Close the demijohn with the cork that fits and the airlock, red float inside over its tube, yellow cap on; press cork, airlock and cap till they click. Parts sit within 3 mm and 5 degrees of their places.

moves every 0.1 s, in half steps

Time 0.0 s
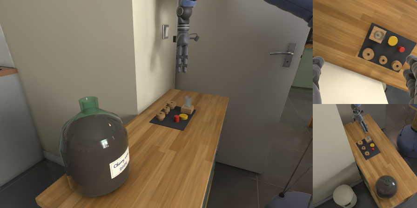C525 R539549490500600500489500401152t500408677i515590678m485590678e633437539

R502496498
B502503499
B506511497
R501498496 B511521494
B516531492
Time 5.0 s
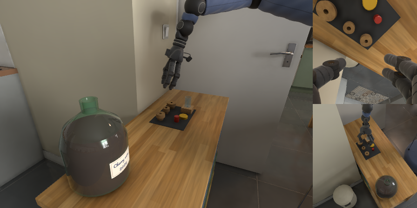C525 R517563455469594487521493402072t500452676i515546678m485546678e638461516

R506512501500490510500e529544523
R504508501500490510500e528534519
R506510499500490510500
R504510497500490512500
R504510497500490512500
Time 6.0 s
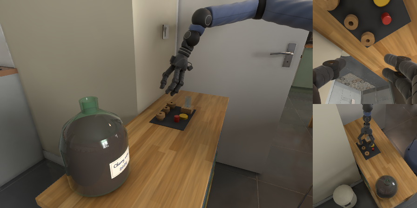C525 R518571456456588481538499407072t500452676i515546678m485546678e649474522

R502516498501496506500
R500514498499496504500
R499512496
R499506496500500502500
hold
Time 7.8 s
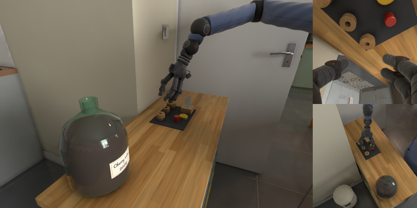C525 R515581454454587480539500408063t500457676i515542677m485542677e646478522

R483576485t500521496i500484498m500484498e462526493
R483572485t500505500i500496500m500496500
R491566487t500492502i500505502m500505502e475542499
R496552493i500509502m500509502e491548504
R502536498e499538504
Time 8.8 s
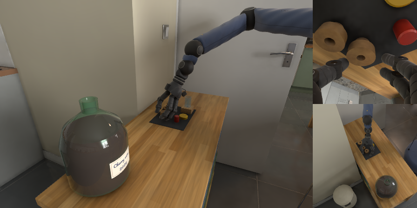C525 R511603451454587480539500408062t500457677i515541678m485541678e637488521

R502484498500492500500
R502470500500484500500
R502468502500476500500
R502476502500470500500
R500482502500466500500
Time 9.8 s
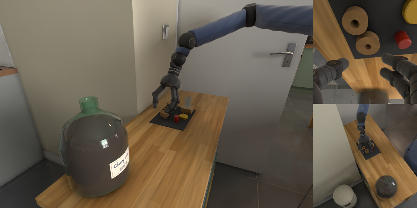C525 R513595452470586460579500439062t500457677i515541678m485541678e637484521

R505488505502464500500
R506490507500466500500
R507494507500466500500
R508496509500464500500
R507500507502464500500e467504488
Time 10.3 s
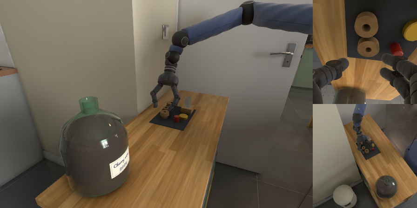C525 R515593454483586452595500468062t500457677i515541678m485541678e632481518

R505502505502464500500
R507508505500466498500
R505512505500466498500
R505524503502474500500
R504534501502482500500e467520488
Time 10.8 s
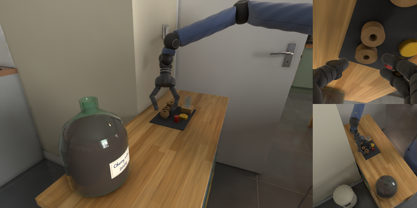C525 R516598456497587450600500495062t500457677i515541678m485541678e622480514

R504534501e481532496
R502526500e490532500
R502514500
hold
hold
hold
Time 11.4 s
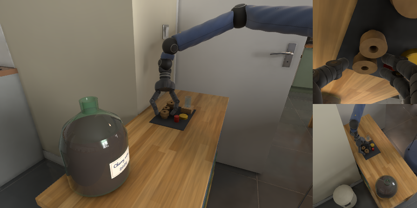C525 R516603456499587450600499497062t500457677i515541678m485541678e620485514

Rt500505500i500495500m500495500
hold
R502498498t500505500i500495500m500495500
Rt500506500i500494500m500494500
Rt500506500i500494500m500494500
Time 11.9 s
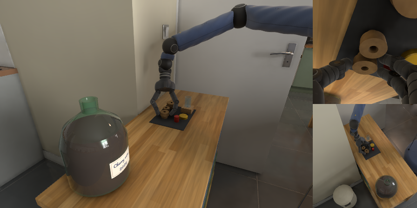C525 R516603456499587450600499497047t500465677i515534678m485534678e620485514

Rt500506500i500494500m500494500
Rt500506500i500494500m500494500
Rt500501500i500499500m500499500
Rt500504499i500497499m500498499
hold
Rt500505499i500496499m500496499
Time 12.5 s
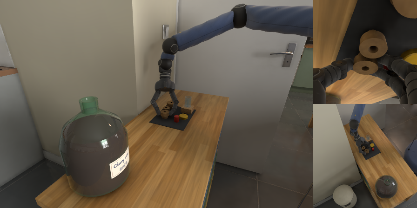C525 R516603456499587450600500497042t500467677i515532679m485531678e620485514

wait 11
R502494498
R502476498
R500454498
R499426494
R495408487
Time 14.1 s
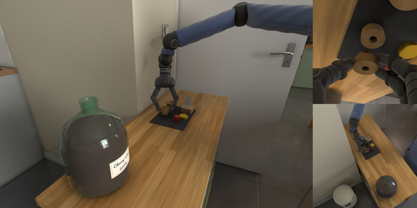C525 R516595456499587450600500496041t500468677i515532678m485531678e622482515

R483402465500502500500
R472408444500506500500e483466485
R464416432500512500500e478472484
R461420426500520500500e479482486
R460428422500528500500e481486488
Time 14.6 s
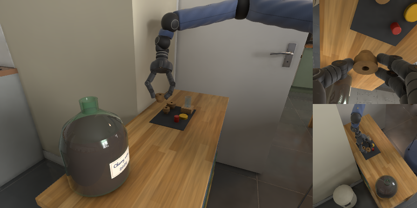C525 R508573443494587451599500488041t500468677i515532678m485531678e620474512

R459430421498532500500
R461432418498536500500
R459436417498538500500
R459440417500538500500
R459442417500538500500e465484477
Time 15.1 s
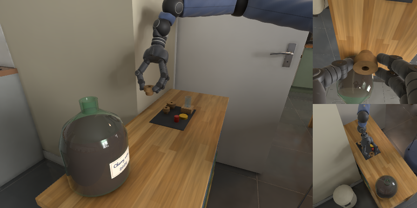C525 R497557422479587455590499457041t500468677i515532678m485531678e614470508

R456442415498538502500e461476471
R456444415498538502500
R458444413500538500500
R458448413500538500500
R455450411500538502500
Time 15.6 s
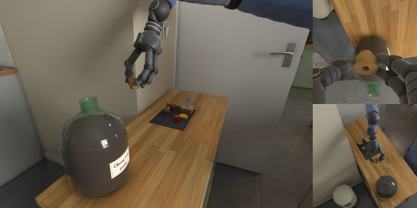C525 R484543401465587465570499429041t500468677i515532678m485531678e600463497

R456452413500538502500e436468437
R455452411500538500500e434460428
R453452410500536500500e432458418
R452454406500534502500e428462408
R452458404500530502500e431466404
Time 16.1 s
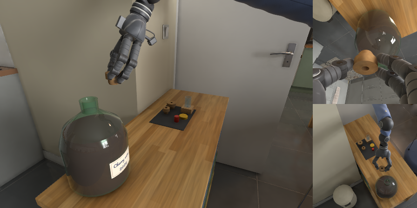C525 R471531379456587478543500410041t500468677i515532678m485531678e582452477

R450464406500522502500e435472403
R453470411500516500500e442480408
R460482424500510500500e452490424
R470492443
R483496469
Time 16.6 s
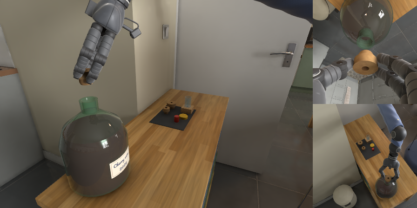C525 R460525358454587484531499405041t500468677i515532678m485531678e569446455

R497496486500500502500
hold
hold
R503514505
R504530511
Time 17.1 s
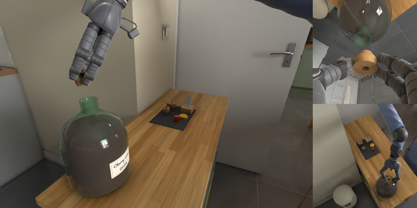C525 R459526357453587484531500405041t500468677i515532678m485531678e568447454

R504538511
R504532507502500500500
R502526502
R502518498
R504516497
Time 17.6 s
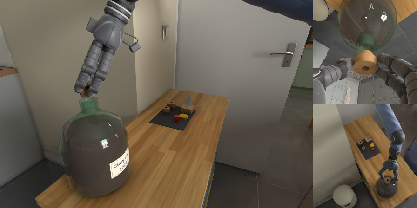C525 R459535359453587485531500405041t500468677i515532678m485531678e567451456

R504516499
R502516500
R500514498e496510501
R501508496e498506500
Re498506500
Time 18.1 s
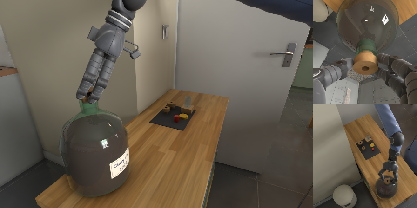C525 R459539359453587485531500405041t500468677i515532678m485531678e566453456

hold
hold
Rt500504499i500497499m500498500
R502498498t500501500i500499500m500499500
Rt500499500i500501500m500501500
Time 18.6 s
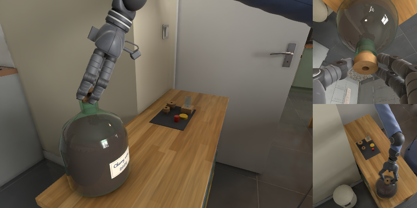C525 R460539359453587485531500405042t500468677i515532678m485531678e566453456

R502498498t500498500i500502500m500502500
Rt500497500i500504500m500503500
Rt500496500i500505500m500504500
R502498498t500494500i500505500m500506500
hold
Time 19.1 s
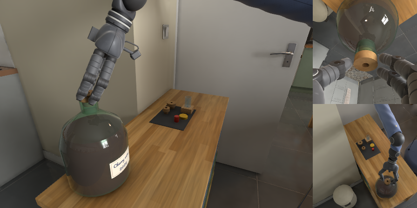C525 R460539359453587485531500405052t500462677i515537679m485536679e566453456

Rt500497499
Rt500499499
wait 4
R502494498
R502484498
R502472498
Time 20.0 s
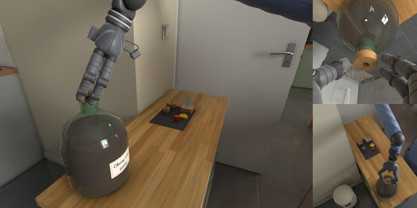C525 R460538359453587485531500405057t500460676i515539679m485539679e567453456

R502464498
R502464498
R502476498
R502490498
hold
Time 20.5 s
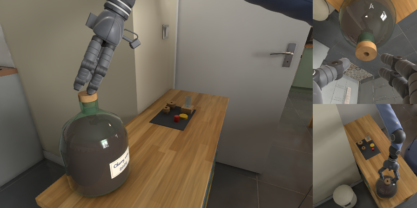C525 R459532360453587485531500405057t500460676i515539679m485539679e568450456

hold
R502498498502500498500t500505500i500494499m500494499
R502498498501500496500
R501498496503500493500t500505500i500494500m500494500
R501500496502500491500t500505500i500495500m500495500e492494479
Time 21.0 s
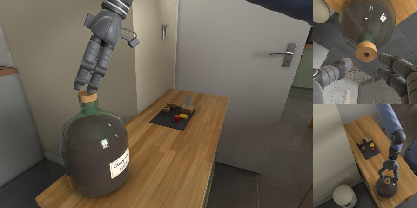C525 R459532359456589486531500405045t500465676i515533678m485533678e567450454

R499500496504500489500t500505500i500495500m500495500
R502500498504500489500t500505500i500495500m500495500
R500498498504500489500t500505500i500495500m500495500
R500498498505500487500t500505500i500495500m500495500
R499498496505500485500t500505500i500495500m500495500
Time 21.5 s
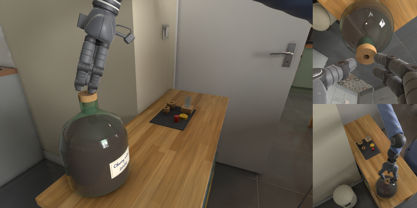C525 R459533359467594489531500405030t500473676i515525678m485525678e564447447

R499498494505500487500t500504500i500495500m500495500
R501498496505500487500t500504500i500495500m500495500e485488458
R502498498505500485500t500504500i500495500m500495500e488478451
R500498498505500485500t500504500i500495500m500495500
R499500496505500487500t500504500i500495500m500495500e487482447
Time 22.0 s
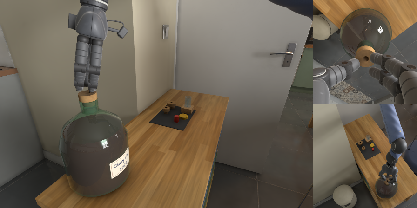C525 R459533359479598493531499405016t500479676i515518678m485518678e561443436

R499500496505500487500t500504500i500495500m500495500e488480443
R500498498505500487500t500504500i500495500m500495500e490478441
R502500498505500487500t500504500i500495500m500495500
R500498498505500487500t500504500i500495500m500495500e488490441
R500498498505500487500t500504500i500495500m500495500
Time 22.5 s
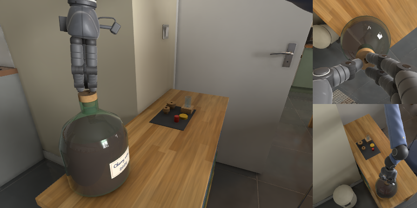C525 R459534360491600497531500405003t500485676i515510678m485511678e559437423

R499498496504500489500t500504500i500495500m500495500e490488441
R501500496504502491500t500504500i500497500
R502498498505502493500t500504500e492492453
R502500498503500493500t500503499i500497499m500497499
R500500498503500495500t500512494i500489495m500489495e496496462
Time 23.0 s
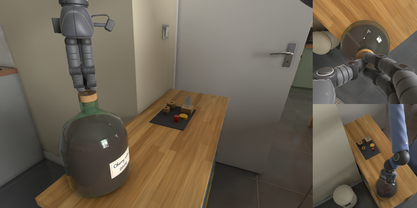C525 R459534359499600499531499405000t500491676i515506678m485506678e558434412

R502506498502500498500t500523487i500481490m500481490e498496470
R503508495t500525485i500480489m500480489e498498480
R504510499t500519490i500485493m500485493e494504493
R502512498500500500500t500512493i500490495m500490495e491512498
R502518498t500513493i500489495m500489495
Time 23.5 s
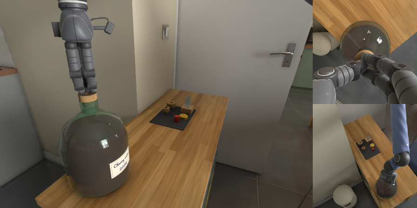C525 R459536359500600500531500405000t500494674i515503676m485503676e559432409

R502524498t500524485i500480489m500480489
R502528498t500526483i500479488m500479488
R502534498t500526484
R502540498
R502544500t500524486i500480490m500480490
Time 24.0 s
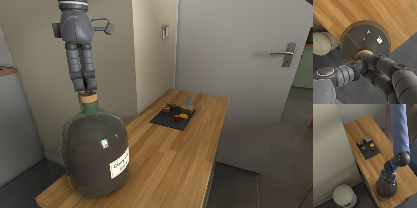C525 R459536359499600500531500405000t500495673i515502675m485502675e558433408

Rt500521489i500482492m500483492
Rt500517491i500485493m500485493
R502534498t500514493i500488495m500488495
R502526498t500513494i500489496m500489496
R502518500t500514493i500489495m500489495
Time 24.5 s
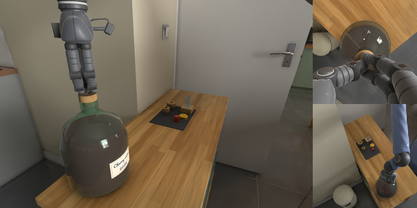C525 R459536359500600500531500405000t500495673i515502675m485502675e558434408

R502510500t500515493i500488495m500488495
Rt500516492m500487494
R502510498i500487494
Rt500517491i500486493m500486493
Rt500518491
R504508499
